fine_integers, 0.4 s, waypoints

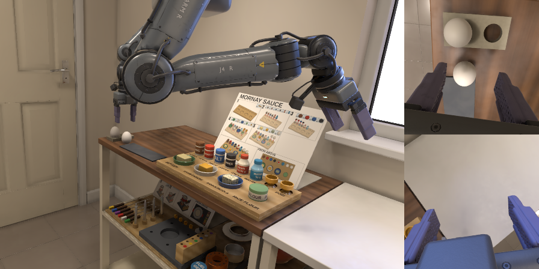R 373 -262 295, 61 -4 -79, 5 -100 9, 94. L -166 511 104, 0 0 -100, 89 46 0, 64. Base. Camera -137 -888 453, 22 94 -27, 98 -20 9
37274,-26230,29454,29107,1182,9925,9400,-16648,51123,10355,16299,26807,-47,6405,0,0,0

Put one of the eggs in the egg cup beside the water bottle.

37249,-26239,29437,29162,1218,9788,9400,-20940,53288,9067,16314,26819,-18,6405,-1,7,-9
